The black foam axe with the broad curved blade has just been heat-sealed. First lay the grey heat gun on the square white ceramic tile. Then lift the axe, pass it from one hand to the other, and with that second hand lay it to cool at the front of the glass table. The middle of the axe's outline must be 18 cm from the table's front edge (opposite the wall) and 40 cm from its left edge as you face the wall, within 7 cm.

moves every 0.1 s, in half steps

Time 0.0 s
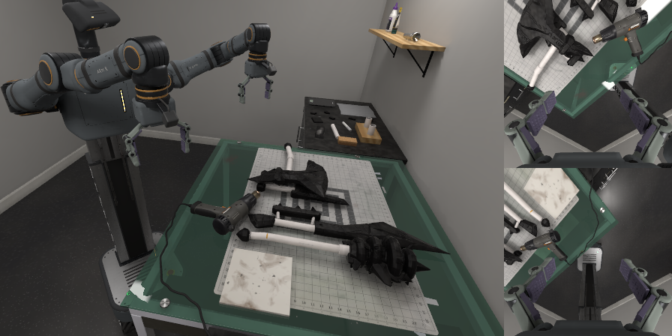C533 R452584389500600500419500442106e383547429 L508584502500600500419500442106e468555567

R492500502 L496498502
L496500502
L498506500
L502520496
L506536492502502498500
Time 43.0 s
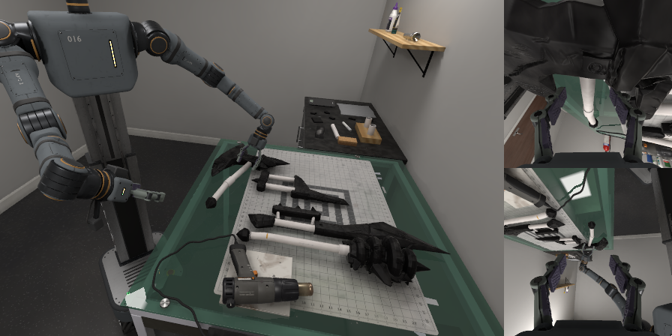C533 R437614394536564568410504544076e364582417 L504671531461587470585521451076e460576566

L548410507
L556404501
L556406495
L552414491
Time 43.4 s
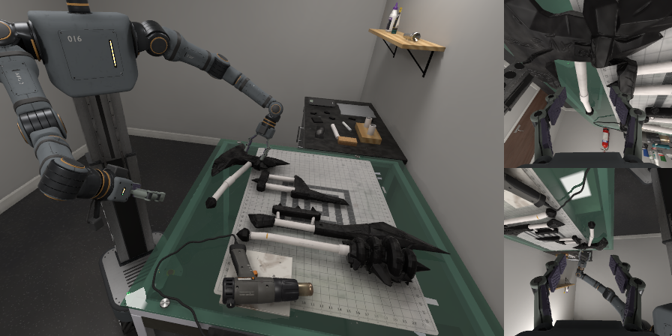C533 R437614394536564568410504544076e364582417 L513656532461587470585521451076e466567567

L538432493
L526452495
L510474500
hold
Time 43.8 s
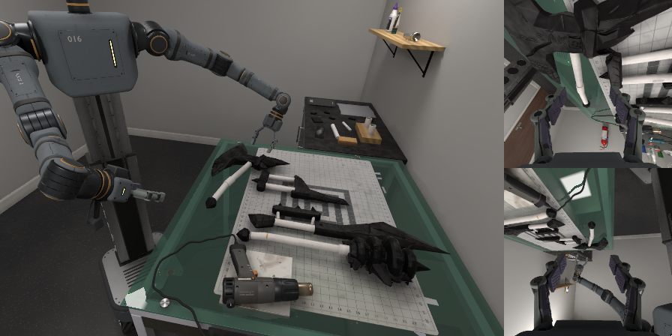C533 R437614394536564568410504544076e364582418 L519647531461587470585521451076e468564565

hold
L496496500
hold
hold
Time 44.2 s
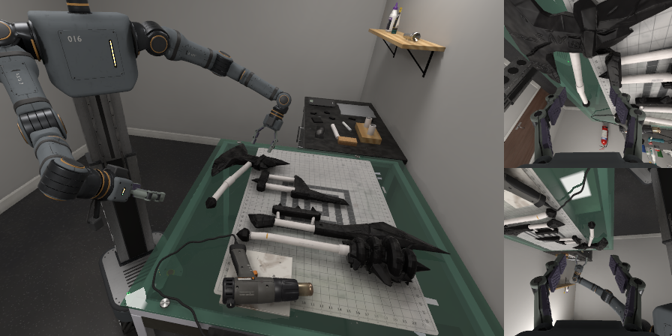C533 R437614394536564568410504544076e364582418 L520647531461587470585521451076e468565564

hold
hold
hold
hold
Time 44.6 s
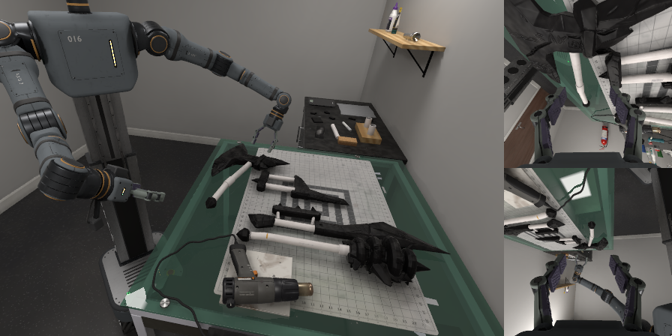C533 R437614394536564568410504544076e364582418 L520647531461587470585521451076e468565564

hold
hold
hold
hold
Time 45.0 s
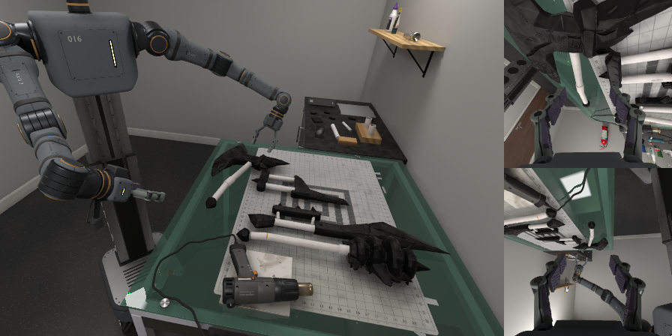C533 R437614394536564568410504544076e364582418 L520647531461587470585521451076e468565564

done
